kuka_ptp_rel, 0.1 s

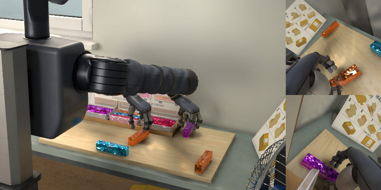R joints 77 28 -94 62 53 -96 123, 643 -316 58, 0 0 -100, 7 -100 0, 40, tips 15 19 124, 24 74 125, 6 74 125, -10 40 66, -21 39 60. L joints 82 4 -102 75 106 -44 -36, 477 -153 78, 0 0 -100, 12 99 0, 39, tips 15 -19 124, 23 -75 125, 7 -73 125, -10 -40 66, -21 -39 59. Torso joints 701. Base. Camera -897 -731 701, 88 36 -31, 39 -92 4

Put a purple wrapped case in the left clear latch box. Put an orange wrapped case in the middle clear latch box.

R: PTP_REL {A1 0.01, A2 0.04, A3 0.00, A4 0.09, A5 0.00, A6 -0.03, A7 0.04}
R: GRIP(31.7)
R: SET_thumb({thumb_x 0.1, thumb_y 2.0, thumb_z 0.0})
R: SET_index({index_x 0.0, index_y -2.3, index_z 0.0})
R: SET_middle({middle_x 0.0, middle_y -2.2, middle_z 0.0})
L: PTP_REL {A1 -0.75, A2 -0.18, A3 -0.09, A4 -0.60, A5 -0.26, A6 0.25, A7 -0.52}
L: GRIP(33.0)
L: SET_index({index_x 0.0, index_y 1.8, index_z 0.5})
L: SET_middle({middle_x 0.0, middle_y 1.2, middle_z 0.6})
